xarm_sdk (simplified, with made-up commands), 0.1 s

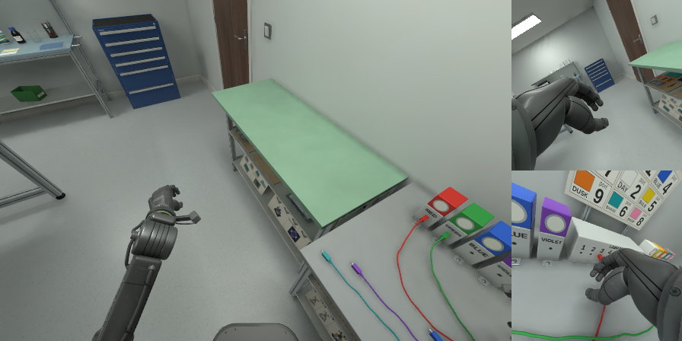R 165 -606 946, 22 -21 -95, -16 -97 18, 21, tips 12 23 104, 20 56 105, 5 56 105, -8 34 55, -18 33 50. L 462 235 1016, 52 -3 -85, -76 -48 -44, 21, tips 13 -22 105, 20 -57 105, 6 -56 105, -8 -34 55, -18 -33 50. Base. Head 0 48. Camera 130 -1 1513, 67 0 -74, 0 -100 0
right.set_servo_cartesian([165.0, -606.2, 946.0, 169.6, -14.4, -6.8])
right.set_gripper_position(217)
right.move_thumb(12.2, 23.0, 103.9)
right.move_index(19.9, 55.9, 105.2)
right.move_middle(4.9, 56.3, 105.4)
right.move_ring(-8.4, 33.9, 55.3)
right.move_little(-17.7, 32.5, 49.6)
left.set_servo_cartesian([462.5, 234.8, 1016.1, -152.5, -15.7, -65.6])
left.set_gripper_position(224)
left.move_thumb(12.5, -22.3, 104.6)
left.move_index(19.7, -56.5, 105.0)
left.move_middle(5.6, -55.8, 105.4)
left.move_ring(-8.1, -34.0, 55.2)
left.move_little(-17.9, -33.1, 50.0)
base.move(0.0, 0.0, 0.0)
head.move(0.0, 48.0)

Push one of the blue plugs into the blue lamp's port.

right.set_servo_cartesian([147.5, -586.7, 940.3, 172.0, -14.5, 5.0])
right.move_thumb(12.2, 23.0, 104.0)
right.move_ring(-8.5, 33.8, 54.5)
right.move_little(-17.4, 32.6, 49.6)
left.set_servo_cartesian([462.3, 234.9, 1016.3, -152.5, -15.7, -65.6])
left.set_gripper_position(223)
left.move_thumb(12.4, -22.2, 104.5)
left.move_index(19.9, -56.6, 105.0)
left.move_middle(5.4, -55.6, 105.1)
left.move_ring(-8.2, -34.1, 55.0)
left.move_little(-17.8, -33.1, 50.1)
